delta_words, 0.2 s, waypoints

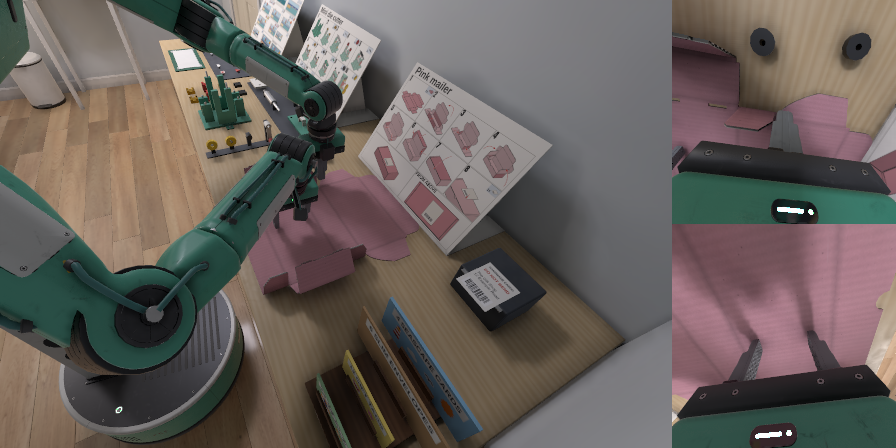R -81 553 521, -8 99 15, -90 0 -44, 63. L -13 534 674, 0 100 1, 90 0 44, 0. Base. Camera 569, 4 74 68, 100 -5 0

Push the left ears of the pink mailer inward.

R left 1 down 16 near 1 tipaway 0 open 1 L left 3 down 8 near 1 tipaway 0 B500500500
